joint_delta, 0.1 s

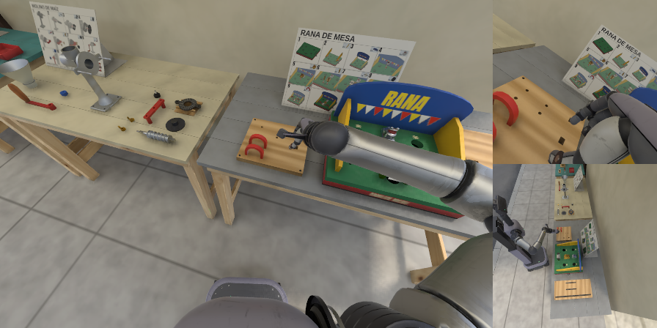R joints 101 62 78 123 -132 -63 95, 527 -128 92, 22 26 -94, 94 -30 14, 26, tips 12 12 104, 12 65 105, 6 37 62, -8 34 55. Torso joints 715. Base. Camera 123 0 527, 58 2 -82, 3 -100 0

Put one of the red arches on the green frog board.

R454393514430511555579499t500499500i500500500m500500500r500500500 B500500500
